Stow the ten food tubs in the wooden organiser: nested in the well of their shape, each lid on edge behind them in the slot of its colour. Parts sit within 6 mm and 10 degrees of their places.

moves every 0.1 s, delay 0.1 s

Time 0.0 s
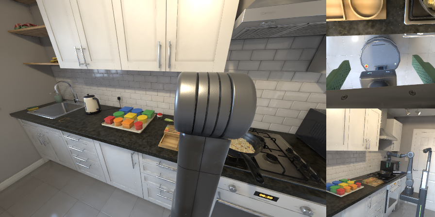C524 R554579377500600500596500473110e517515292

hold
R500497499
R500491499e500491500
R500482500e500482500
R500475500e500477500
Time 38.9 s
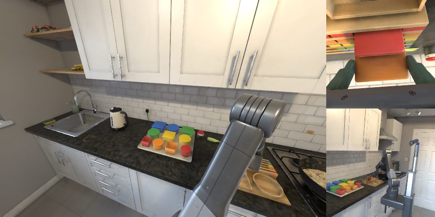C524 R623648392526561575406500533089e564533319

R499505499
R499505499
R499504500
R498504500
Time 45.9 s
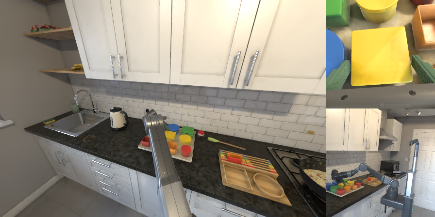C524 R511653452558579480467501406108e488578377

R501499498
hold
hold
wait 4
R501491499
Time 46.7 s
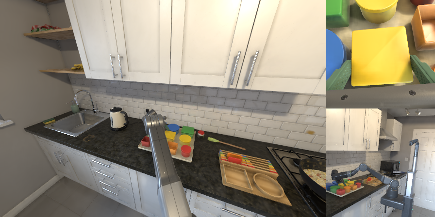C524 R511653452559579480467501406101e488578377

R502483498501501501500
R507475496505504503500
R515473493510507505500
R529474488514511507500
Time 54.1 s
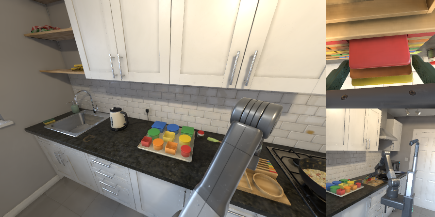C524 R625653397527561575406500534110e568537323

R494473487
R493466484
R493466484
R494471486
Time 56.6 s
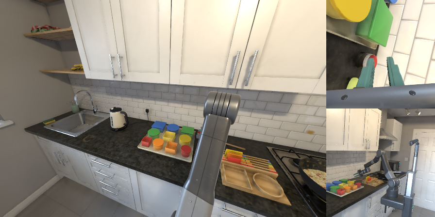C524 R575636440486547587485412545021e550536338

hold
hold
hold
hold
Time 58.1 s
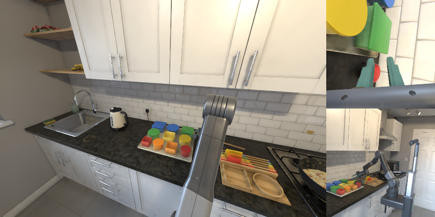C524 R571642445485544588493410544021e551540343

R491517512500501500500
R494513511
R496509510
R497506510
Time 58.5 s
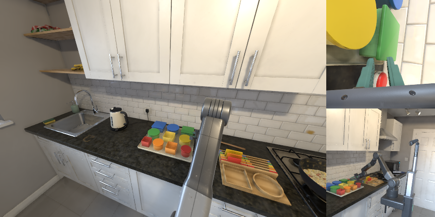C524 R567650450486544589494410544021e552546349

R497505508
R497503507
R498499504
R499496501
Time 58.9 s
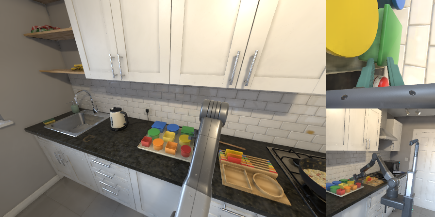C524 R566652454486544589494410544021e552548352

R500492499
R500490500
R499489501
R499489502
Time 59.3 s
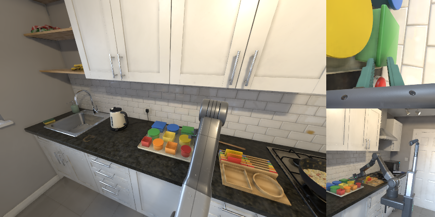C524 R566650455486544589494410544021e551547351

R499489502
R499489501
hold
R499497500
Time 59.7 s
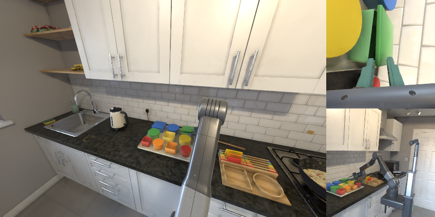C524 R566645456486544589494410544021e549545350

hold
hold
hold
R499499499501500499479
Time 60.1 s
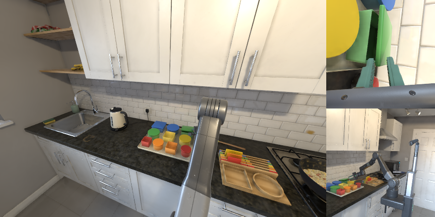C524 R566645456486544589494410544021e549545350

hold
R500499499500500500500
hold
hold
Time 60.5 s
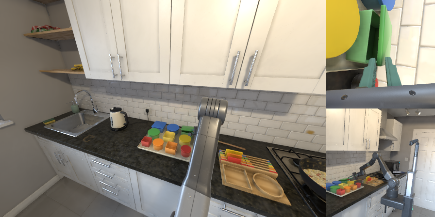C524 R566645456486544589493410543009e549545350

hold
hold
hold
R499494501
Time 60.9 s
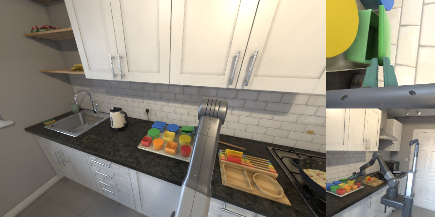C524 R566644456486543589494410543008e549545350

R499488503500500500500
R498484504
R498484505
R498483505
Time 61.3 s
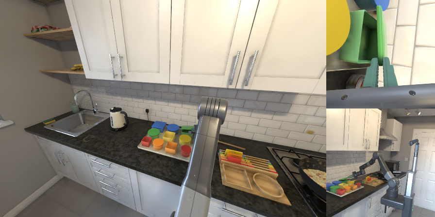C524 R566640457486543589494410542008e548543349

R499482504
R499487501
hold
hold
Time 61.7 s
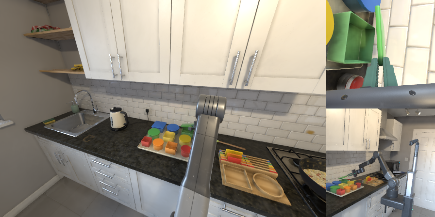C524 R566634459486543589493410543008e545541347

hold
R499490500501497495500
R500481500502493490500
R502473498504489484500
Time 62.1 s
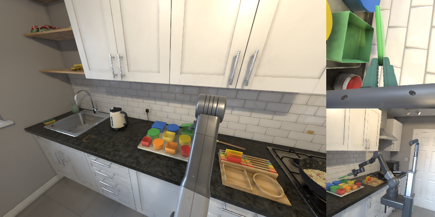C524 R566632459485543589488410542008e545540346

R505471495504486478500
R509472489504483472500
R513476484503481468500
R517482479501480467500
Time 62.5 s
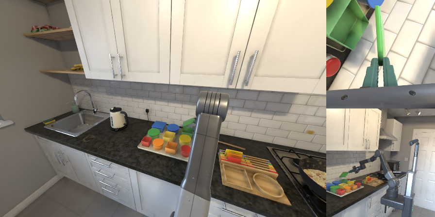C524 R569621456481545587449419530008e543536341

R519486477499480466500
R519490475497481465500
R520493474495482465500
R521496474493482466500
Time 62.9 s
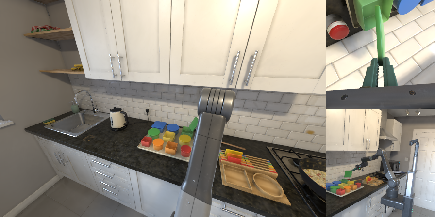C524 R577616447482557580411456510008e543532334

R521498474490482466500
R522499473488482467500
R522500472485482468500
R523501471483482469500
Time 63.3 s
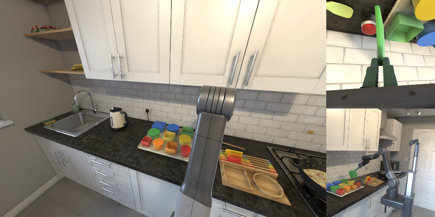C524 R587615435494574567401504486008e540529330

R523502472481482470500
R523504471478483472500
R523505471476483473500
R523505472474482474500
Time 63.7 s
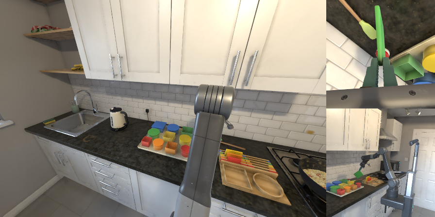C524 R597616423514589543418535455008e538528329

R523507472473482476500
R522510473471482479500
R521512474471483481500
R517516478472484483500
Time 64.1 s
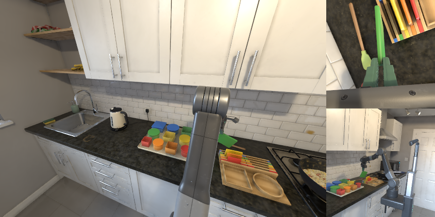C524 R607619412537592513447532422008e537529333

R513519483475486486500
R508521489479489490500
R504519493485492493500
R501511496492496496500
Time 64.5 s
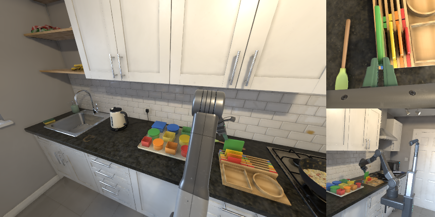C524 R613627406553585491468510406008e539535341

hold
R499499499
hold
R499499500500500499500
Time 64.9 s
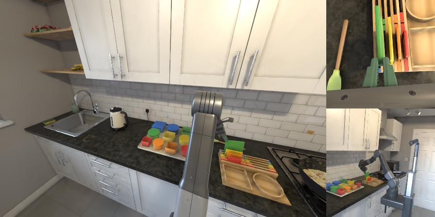C524 R613629405555583489470507405008e539536343

R500501499499500498500
R500502498498501498500
R500503498498501498500
R500503498498501498500
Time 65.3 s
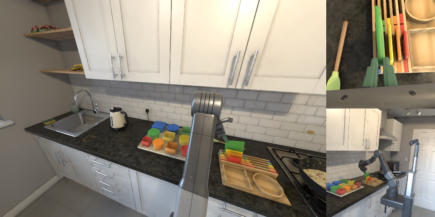C524 R613630405557581487469506405008e539537344

R500504498499500498500
R499505499500500499500
R499505499
R498505500
